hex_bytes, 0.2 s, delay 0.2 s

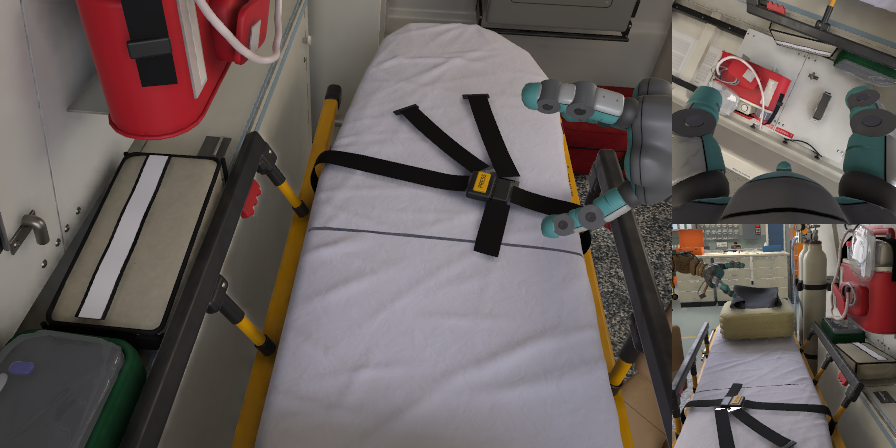R 214 352 469, -83 36 42, -48 -8 -88, 133, tips 0 -77 120, 66 38 120, -66 38 120. Camera 708, 0 70 72, 100 0 0

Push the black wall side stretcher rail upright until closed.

82D673A1989F91BA463C98008537FE7B77D67FF8497D67FF
